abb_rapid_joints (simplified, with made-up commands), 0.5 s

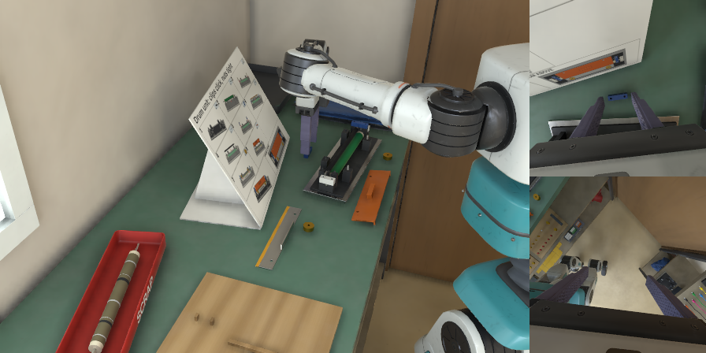R joints -2 114 35 122 -52 103 -136, 290 -331 321, 0 0 -100, 0 -100 0, 128. L joints 90 34 -105 64 97 -76 83, 583 274 34, 0 0 -100, 81 -58 0, 60. Torso joints 363. Base. Camera -620 752 782, 80 -24 -55, -28 -96 1
T_ROB_R: MoveAbsJ [-1.7,113.5,35.2,121.6,-51.8,102.8,-136.0], v10, fine, tool0;
T_ROB_R: g_MoveTo 128.0;
T_ROB_L: MoveAbsJ [89.8,34.0,-105.1,63.7,96.9,-76.4,83.4], v10, fine, tool0;
T_ROB_L: g_MoveTo 60.3;
Set_torso [363.1];
Set_base [0.0,0.0,0.0];

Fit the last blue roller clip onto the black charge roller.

T_ROB_L: MoveAbsJ [87.6,33.3,-105.0,62.5,96.0,-74.6,83.0], v40, fine, tool0;
T_ROB_L: g_MoveTo 20.3;
Set_base [-0.1,-0.1,0.0];
